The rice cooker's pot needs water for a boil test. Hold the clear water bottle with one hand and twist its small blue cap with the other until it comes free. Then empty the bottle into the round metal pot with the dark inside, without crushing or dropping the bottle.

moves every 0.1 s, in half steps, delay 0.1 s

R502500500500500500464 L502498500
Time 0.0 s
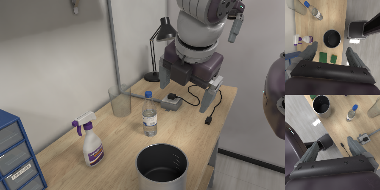C528 R567547439467590471442505581094e632456424 L522557353498590543576530442094e573457338

R498502502500502500500 L496506501496504503500
R493506505502504500500 L488516502487510508500
R487510510504508499500 L483528506474514513500
R480516515504514499500 L481538510459518517500
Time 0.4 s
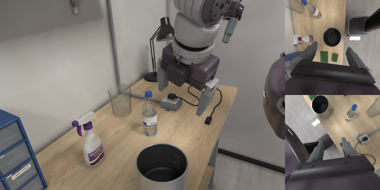C528 R565549440467591474445504583058e630456425 L520560353495594534570527434094e571458339

R477522519506516499500 L482542516453522522500
R477522519506516499500 L482546526454526526500
R478522517506516499500 L486552545470534530500
R478520517506516501500 L490560563488546531500
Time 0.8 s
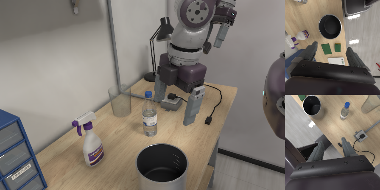C528 R560554444465592482455501589058e625457428 L515571359482598506551515415094e567459346

R478520517506516501500e489500505 L496566572498550530500e461532537
R478520517506516501500e472504510 L502568577504552531500e460542541
R478520517506516501500e470502512 L507566584506552531500e459550551
R478520517506516501500e470504510 L510566588506550533500
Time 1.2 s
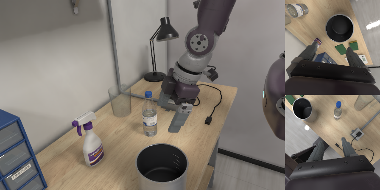C528 R554558448464593490466497594058e619457431 L514586375465592516511521403094e557468355

R478522517506516501500e473508508 L512566590507550535500
R478520517506516501500e473508506 L512566590509548536500
R478520517508516501500e471508506 L514566589511548538500
R478520515508516501500e471510506 L515564587513546540500
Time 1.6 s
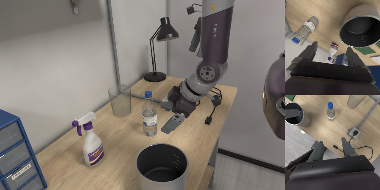C528 R550563452463593497476494597058e614459432 L516599392453582533475524406094e549480367

R478520515506516503500e469510508 L515562585515542542500
R478520515506516503500e469512508 L513562582516540545500
R478520515506516503500e469512506 L512560578516538547500
R478518515506516503500e469512506 L509556570518532549500
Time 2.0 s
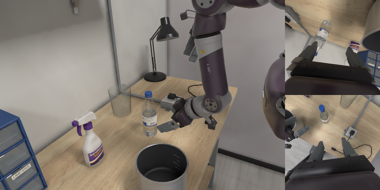C528 R543568456462592507490489599058e605462435 L518615413443557559438517423094e544514386

R480516515506514501500e469510506 L505546555518524547500
R484514512504512501500e473510504 L501536540517518541500
R487512506504510503500e479510503 L499526524514512532500
R492508503504506503500e486508502 L498516512509508525500
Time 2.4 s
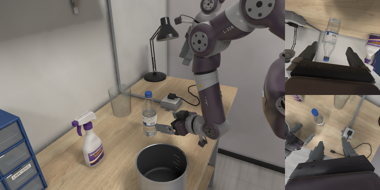C528 R540572459463592513499486599058e601464436 L517623423439534571425505434094e545534390

R496504501502504502500e492504501 L499508504506504517500
Re496502501 L500502500
R502498498
hold
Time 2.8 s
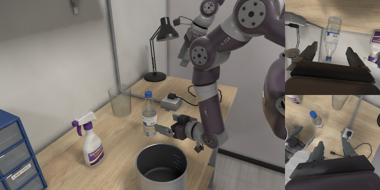C528 R538573459462591515502485599058e599465436 L517625424438526574423500436094e545543390

hold
hold
R502498498
R504496499
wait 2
L500498500
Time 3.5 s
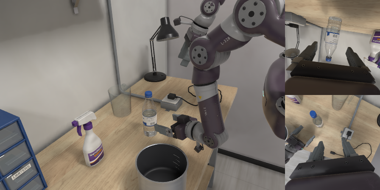C528 R539572459462591515502485599058e599465436 L517625424438526574423500436094e545543390

L488498515
L476500531
L466506546
L456508557
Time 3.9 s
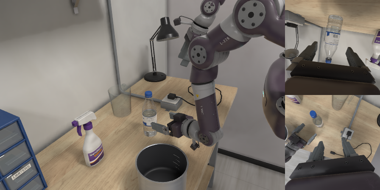C528 R539572459462591515502485599058e599465436 L513625429438525574423500436094e545542391

L451510562
L454512560498500498496
L459508551
L466504540500500500496
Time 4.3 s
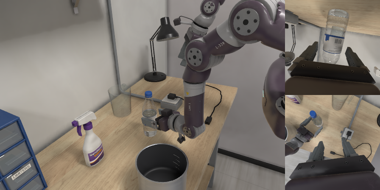C528 R539572460462591515502485599058e599465436 L501628444438526574423500436090e543545394

L476500529
L483500520498500500496
L493500509
L498498502
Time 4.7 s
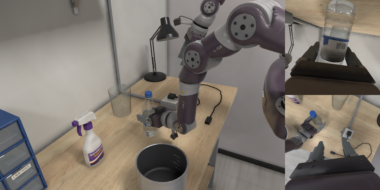C528 R539572460462591515502485599058e599465436 L497629449438526574423500436082e542547394

hold
L500496498500500500496
hold
L502498498502500500496
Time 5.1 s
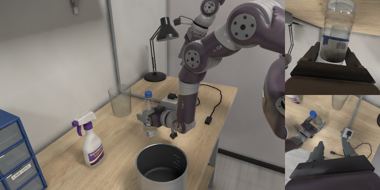C528 R539572460462591515502485599058e599465436 L497629449438526574423500436078e542546394

hold
L502498498500500500496
hold
L502498498500500500496
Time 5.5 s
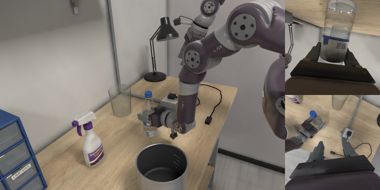C528 R539572460462591515502485599058e599465436 L497629449438526574423500436070e542546394

hold
L502498498500500500496
hold
L502498498500500500496
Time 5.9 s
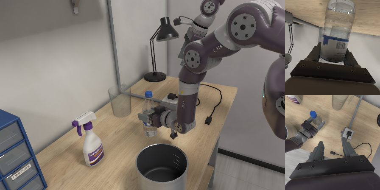C528 R539572460462591515502485599058e599465436 L497629449438526574423500436065e542546394

L502498498500500500505
hold
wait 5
R493500495498502500500 L502488498
R479500491494502499500 L504474499
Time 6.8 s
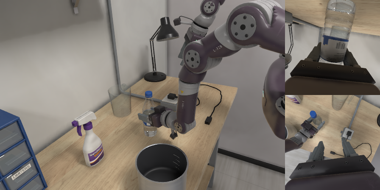C528 R539572460462591515502485599058e599465436 L497629449438526574423500436064e542546394

R463500487488504500500 L502460500497502506500
R452502482482508500500 L500456500492506513500
R446506479480510499500 L500460500489508519500
R446508479480510499500 L500466500487508522500
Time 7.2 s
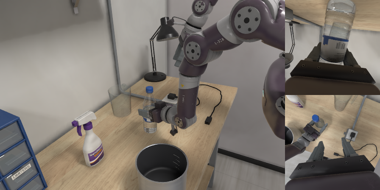C528 R531573457463593508505493600058e595467437 L497622448439526574422495438064e542540394

R448510479476514499500 L500474500485510522500
R451514477474516497500 L502480500485510520500
R455520478474518495500 L502488500487508519500
R462522481474522495500 L502492498490508517500
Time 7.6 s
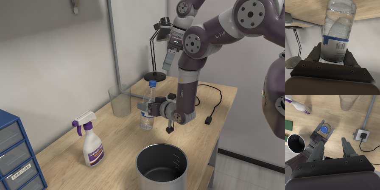C528 R519576453466594495515510598058e586474439 L497617449440525576420476445064e541535394

R474522484476520495500 L502494498492506511500
R485520488480516495500 L502494498495504507500
R493514493486512496500
R497510496490510497500 L502496498500500502500
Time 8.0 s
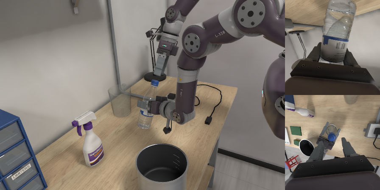C528 R512581450469594483531527591058e578482442 L497616449441524577421465451064e541535393

hold
hold
hold
R499510496500502500493
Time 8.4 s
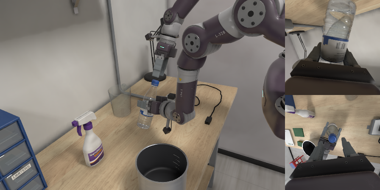C528 R512582449470593481534529589058e578482442 L497616449441524577421464450064e541535393

R495520493498502500500
R491528493498504500500 L502498498
R491528495
R495524495500502500493
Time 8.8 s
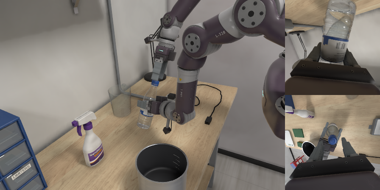C528 R510587449470593481536530588053e575485443 L497616449441524577421464450064e541535393

R497516494500502500500
hold
R502500498
hold
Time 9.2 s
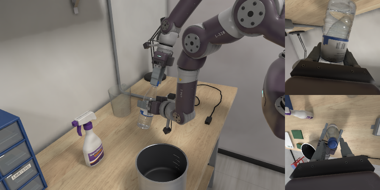C528 R509591448470594481537530588046e573488443 L497616449441524577421464450064e541535393

R502498498500500500493
hold
R502498498500500502493
hold
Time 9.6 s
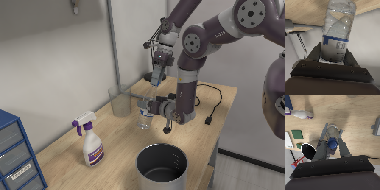C528 R509591448470594481537530588039e573488443 L497616449441524577421464450064e541535393

R502498498500500500493
hold
hold
hold
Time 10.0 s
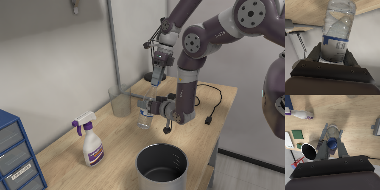C528 R509591448470593481537530588030e573488443 L497616449441524577421465450064e541535393

R502498498504492503493
R502498498507480505500
R504498499511468506500 L504496499498502502500
R502498498513456508500
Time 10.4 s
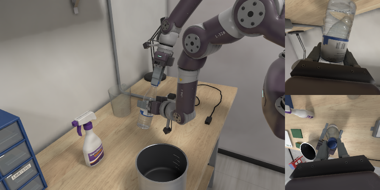C528 R509591448469593481532529590030e573488443 L497616449440524576422465449064e541535393

R502498498519444511500 L502496498498504500500
R502498498522432515500
R502498498528418518500
R502498498532408518500
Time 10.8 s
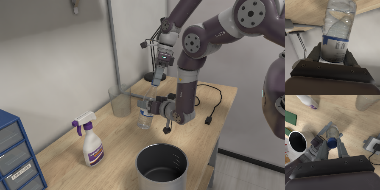C528 R509591448470593481492518598030e573488443 L497616449441524577421464451064e541535393

R502498498532404520500
R502498498532402520500 L502498500
R502498498532402520500
R502498498530402518500
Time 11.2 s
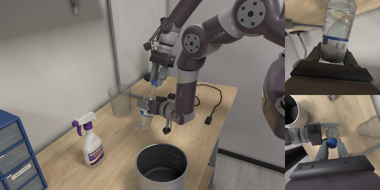C528 R509591448470593481428490569030e573488443 L497616449442524578420464451064e541535393

R503496496530402518500
R504498497532402520500
R504498497530402520500
R504498497530402518500
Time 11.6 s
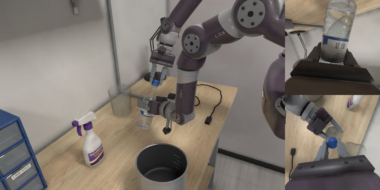C528 R509590448469593482406467489030e574488443 L497616449442524578420464451064e541535393

R504498497530402518500
R504498497530402518500
R504498497530402518500
R504498497532402518500
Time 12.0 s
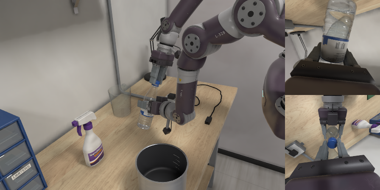C528 R509590448469593481446467423030e574489443 L497616449441524577421464451064e541535393

R506498497532402518500
R506498497530402518500
R506498497530402518500
R506498499532402516500
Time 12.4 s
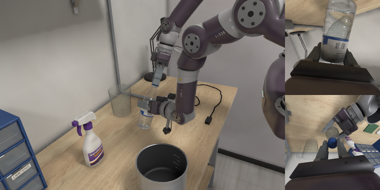C528 R509590448469593481509483402030e574489442 L497616449441524577421464451064e541535393

R504498499532402516500
R504498499532402518500 L500496498
R506500499532402518500
R506500499532402518500
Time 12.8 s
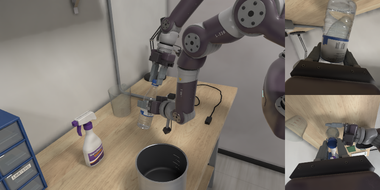C528 R509590448469593481573511433030e575489442 L497616449441525577421464451064e541535393

R506498499532402518500
R504498499532406516500
R502498498526422516500
R502498498519444513500
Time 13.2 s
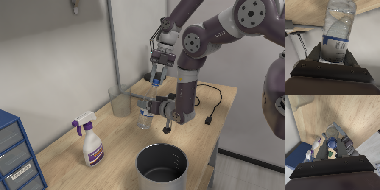C528 R509590448470594481594532511030e575490442 L497616449441525577421464451064e541535393

R504494501509470507500
R506492501504490503500
R506492501
R504492501
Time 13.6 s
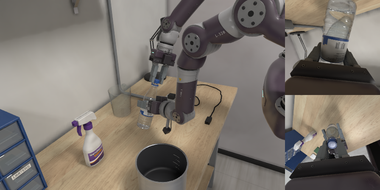C528 R510589448469593481588535531030e576490442 L497616449441524577421464451064e541535393

hold
hold
R502496498
hold
